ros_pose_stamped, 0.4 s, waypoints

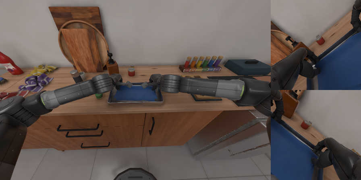R 589 -111 29, 31 3 -95, 94 11 31, 17, tips 15 31 124, 23 63 125, 6 63 125, -10 40 65, -22 40 58. L 590 102 29, 31 -2 -95, -95 7 -31, 18, tips 15 -30 125, 24 -63 125, 6 -63 125, -10 -40 66, -22 -39 60. Base. Head 0 36. Camera 148 0 413, 73 0 -68, 0 -100 0
right_pose: {position: {x: 0.5885, y: -0.1111, z: 0.0286}, orientation: {x: 0.656, y: 0.738, z: 0.116, w: 0.104}}
right_gripper: {position: 0.0168}
right_thumb: {thumb_x: 0.0151, thumb_y: 0.0309, thumb_z: 0.1242}
right_index: {index_x: 0.0233, index_y: 0.0628, index_z: 0.1253}
right_middle: {middle_x: 0.0061, middle_y: 0.0627, middle_z: 0.1253}
right_ring: {ring_x: -0.0100, ring_y: 0.0405, ring_z: 0.0654}
right_little: {little_x: -0.0218, little_y: 0.0398, little_z: 0.0580}
left_pose: {position: {x: 0.5898, y: 0.1024, z: 0.0293}, orientation: {x: -0.672, y: 0.723, z: -0.116, w: 0.108}}
left_gripper: {position: 0.0177}
left_thumb: {thumb_x: 0.0148, thumb_y: -0.0303, thumb_z: 0.1245}
left_index: {index_x: 0.0236, index_y: -0.0630, index_z: 0.1254}
left_middle: {middle_x: 0.0060, middle_y: -0.0631, middle_z: 0.1254}
left_ring: {ring_x: -0.0100, ring_y: -0.0402, ring_z: 0.0662}
left_little: {little_x: -0.0215, little_y: -0.0388, little_z: 0.0599}
base: {forward: 0.0000, left: 0.0000, turn_left: 0.000}
head: {pan: -0.001, tilt: 0.620}

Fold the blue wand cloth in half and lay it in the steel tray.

right_pose: {position: {x: 0.5877, y: -0.1111, z: 0.0407}, orientation: {x: 0.656, y: 0.738, z: 0.116, w: 0.104}}
right_gripper: {position: 0.0170}
right_thumb: {thumb_x: 0.0149, thumb_y: 0.0301, thumb_z: 0.1245}
right_index: {index_x: 0.0233, index_y: 0.0634, index_z: 0.1254}
right_middle: {middle_x: 0.0061, middle_y: 0.0626, middle_z: 0.1253}
right_ring: {ring_x: -0.0100, ring_y: 0.0400, ring_z: 0.0657}
right_little: {little_x: -0.0214, little_y: 0.0394, little_z: 0.0592}
left_pose: {position: {x: 0.5893, y: 0.1025, z: 0.0419}, orientation: {x: -0.672, y: 0.723, z: -0.116, w: 0.108}}
left_gripper: {position: 0.0166}
left_thumb: {thumb_x: 0.0148, thumb_y: -0.0309, thumb_z: 0.1245}
left_index: {index_x: 0.0238, index_y: -0.0636, index_z: 0.1255}
left_middle: {middle_x: 0.0060, middle_y: -0.0628, middle_z: 0.1254}
left_ring: {ring_x: -0.0100, ring_y: -0.0399, ring_z: 0.0660}
left_little: {little_x: -0.0213, little_y: -0.0390, little_z: 0.0600}
base: {forward: 0.0000, left: -0.0001, turn_left: 0.000}
head: {pan: 0.001, tilt: 0.620}
